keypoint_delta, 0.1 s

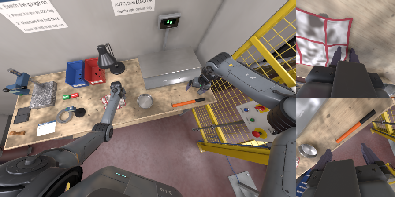R 329 635 312, 0 100 0, 96 0 -28, 94. L -251 889 366, -2 100 -2, 89 3 46, 28. Base. Camera 902, 0 93 36, 100 0 0

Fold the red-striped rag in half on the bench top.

R500500500 L499502499494499496508500503 B500500500
